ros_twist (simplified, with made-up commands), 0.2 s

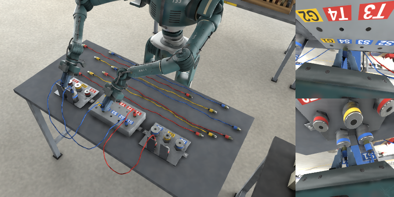R 603 -333 87, 65 -1 -76, 1 100 -1, 16. L 600 -46 81, 62 -20 -76, 31 95 1, 16. Base. Camera 1171 571 1069, -57 -35 -74, -55 83 3

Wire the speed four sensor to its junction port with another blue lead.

right_twist: {linear: {x: 0.000, y: 0.000, z: -0.033}, angular: {x: 0.00, y: 0.00, z: 0.00}}
right_gripper: {position: 0.000}
left_twist: {linear: {x: 0.000, y: 0.000, z: -0.035}, angular: {x: 0.00, y: 0.00, z: 0.00}}
left_gripper: {position: 0.000}
cmd_vel: {linear: {x: 0.000, y: 0.000}, angular: {z: 0.00}}
